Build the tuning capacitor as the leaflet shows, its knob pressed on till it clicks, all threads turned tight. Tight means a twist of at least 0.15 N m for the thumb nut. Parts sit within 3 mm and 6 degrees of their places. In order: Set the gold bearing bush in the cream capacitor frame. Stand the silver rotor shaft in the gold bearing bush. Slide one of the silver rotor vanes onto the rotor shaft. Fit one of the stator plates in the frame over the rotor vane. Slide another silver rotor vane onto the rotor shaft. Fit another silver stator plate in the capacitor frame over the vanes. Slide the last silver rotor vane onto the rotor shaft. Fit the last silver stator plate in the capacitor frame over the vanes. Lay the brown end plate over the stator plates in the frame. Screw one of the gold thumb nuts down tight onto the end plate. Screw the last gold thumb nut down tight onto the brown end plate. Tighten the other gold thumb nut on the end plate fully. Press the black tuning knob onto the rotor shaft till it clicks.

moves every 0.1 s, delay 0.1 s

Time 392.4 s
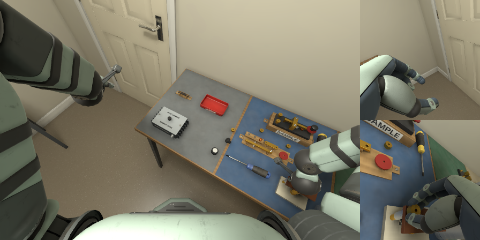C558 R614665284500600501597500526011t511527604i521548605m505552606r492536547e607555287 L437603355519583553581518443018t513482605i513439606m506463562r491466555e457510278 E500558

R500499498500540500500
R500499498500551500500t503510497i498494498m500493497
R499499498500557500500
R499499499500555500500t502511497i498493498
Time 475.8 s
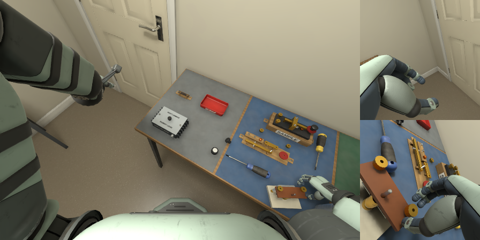C558 R621664274500600500462500592028t513519605i520560605m505559605r492534555e622556265 L437603355519583553581518443018t513482605i513439606m506463562r491466555e457510279 E500558

R498499498499445500500
R499499499499445500500
R499499499500445500500
R499499499500446500500
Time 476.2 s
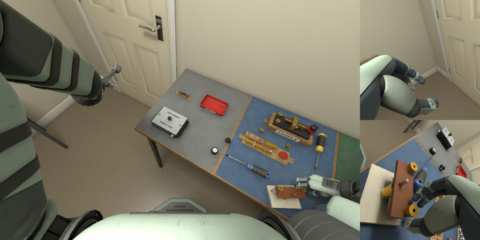C558 R621664273500600500407500538028t513519605i520560605m505559605r492534555e619559273 L437603355519583553581518443018t513482605i513439606m506463562r491466555e457510279 E500558

R499499499500446499500
R499499499499446499500
R498499500499445500500
R499499500500449500500
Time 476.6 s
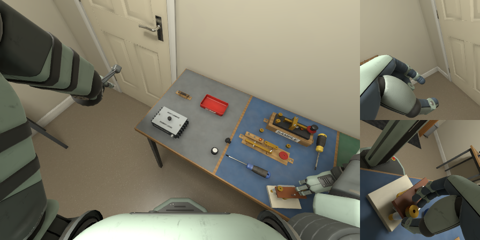C558 R621664273500600500408500461028t513519605i520560605m505559605r492534555e606565290 L437603355519583553581518443018t513482605i513439606m506463562r491466555e457510279 E500558

R499499499500468500500
R499499499500488500500
hold
R500499498
